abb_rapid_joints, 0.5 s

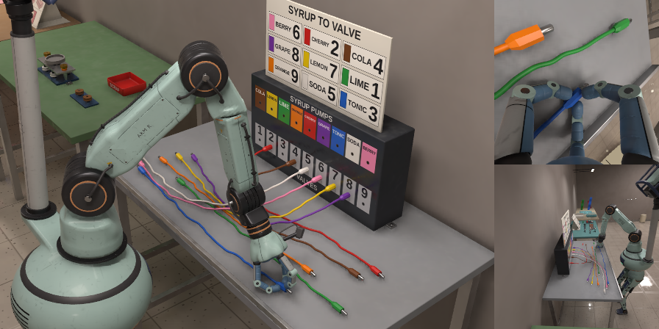R joints 28 36 130 67 -26 48, 321 -307 6, 6 -54 -84, -82 -51 26, 16, tips 0 -16 131, 15 8 131, -13 9 131. Torso joints 305. Base. Camera -477 -1204 1101, 52 68 -52, 79 -61 0
MoveAbsJ [27.8,35.8,130.5,67.3,-26.4,47.8], vmax, fine, tool0;
g_MoveTo 16.5;
Set_thumb [0.0,-16.1,130.9];
Set_index [14.8,8.4,131.2];
Set_middle [-12.9,8.8,130.8];
Set_torso [305.4];
Set_base [0.0,0.0,0.0];

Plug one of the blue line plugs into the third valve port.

MoveAbsJ [27.6,35.7,130.4,68.0,-26.5,47.1], vmax, fine, tool0;
g_MoveTo 16.3;
Set_thumb [0.0,-17.0,130.4];
Set_index [15.0,8.8,131.1];
Set_middle [-13.8,9.4,130.5];
